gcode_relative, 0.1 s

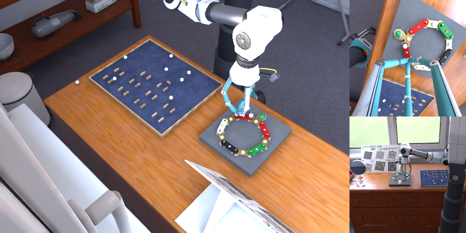R 480 -298 59, 0 0 -100, 27 -96 0, 1, tips 0 -6 200, 6 4 199, -6 4 200. Base. Camera 998 -736 837, -58 24 -78, 42 91 -3

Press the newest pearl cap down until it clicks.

G91 G1 X0.3 Y0.2 Z-0.7 A0.0 B0.0 C0.0 S0.0
M100 (thumb) 0.0 2.3 -0.9
M100 (index) -2.7 -1.5 -0.8
M100 (middle) 3.1 -1.5 -0.8
